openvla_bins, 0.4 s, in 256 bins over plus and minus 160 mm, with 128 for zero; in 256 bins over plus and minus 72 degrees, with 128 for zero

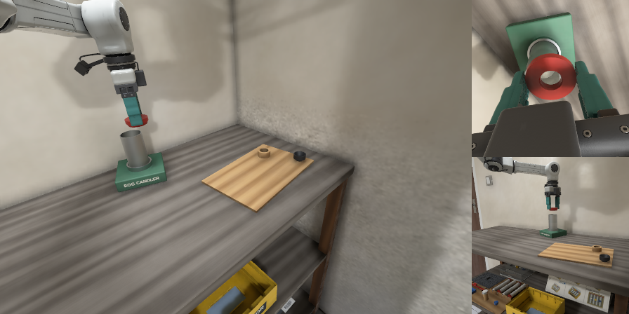R -267 -108 611, 6 87 48, 36 43 -83, 58. Base. Camera 1202, -5 -87 -49

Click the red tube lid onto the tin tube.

108 128 132 128 128 128 134 128 128 128
